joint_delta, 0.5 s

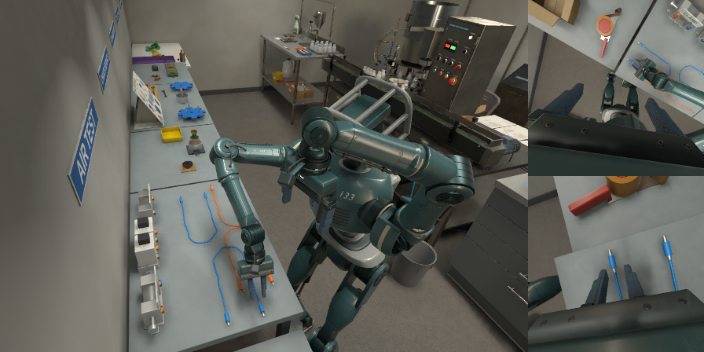R joints 107 19 -125 111 -96 33 24, 412 17 55, 15 40 -90, 94 -34 0, 29. L joints 160 17 -130 71 -28 107 -142, 392 139 501, 0 0 -100, 0 -100 0, 110. Torso joints 403. Base. Camera 777 482 952, -50 -64 -58, -81 59 5

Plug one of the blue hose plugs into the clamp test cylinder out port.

R439453491449445482524500
